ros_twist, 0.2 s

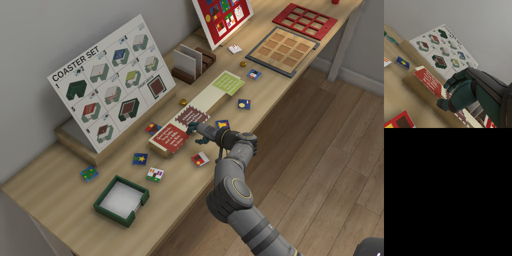R 646 -179 77, 56 11 -82, 81 15 57, 26, tips 13 20 104, 18 59 105, 4 58 105. Base. Camera 30 374 1094, 49 -43 -76, -66 -75 0

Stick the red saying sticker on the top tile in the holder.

twist: {linear: {x: 0.044, y: 0.009, z: -0.078}, angular: {x: 0.00, y: 0.00, z: 0.00}}
gripper: {position: 0.026}
thumb: {thumb_x: 0.000, thumb_y: 0.000, thumb_z: 0.000}
index: {index_x: 0.000, index_y: 0.000, index_z: 0.000}
middle: {middle_x: 0.000, middle_y: 0.000, middle_z: 0.000}
cmd_vel: {linear: {x: 0.000, y: 0.000}, angular: {z: 0.00}}
